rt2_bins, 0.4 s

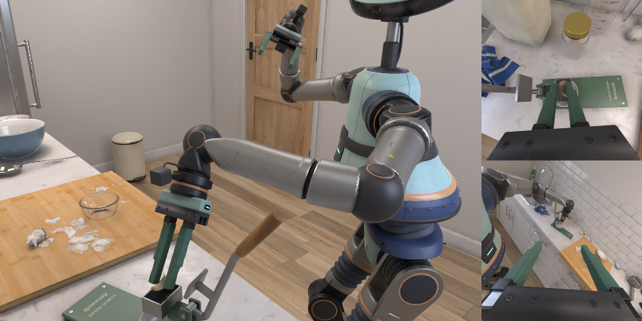R 320 -91 1299, 22 91 -36, 91 -7 40, 80. L 495 543 1038, 22 53 -82, 93 -38 1, 18. Camera 331 1075 1463, 7 -92 -38, -100 -8 0

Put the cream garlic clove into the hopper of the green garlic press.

0 128 128 128 128 128 128 0 129 130 121 128 128 128 205
